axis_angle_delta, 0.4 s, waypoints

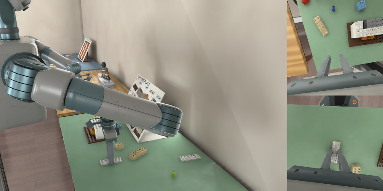R 371 -85 18, 0 0 -100, 23 97 0, 24. L 359 396 89, 0 0 -100, -16 -99 0, 37. Base. Camera 19 -996 675, 47 81 -34, 86 -50 0

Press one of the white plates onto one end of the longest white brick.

right position: 0.0 0.1 2.6; rotation: 0.09 0.07 -0.99 0.6; gripper: 0.0
left position: 0.1 0.1 0.0; rotation: 0.45 0.19 -0.87 0.6
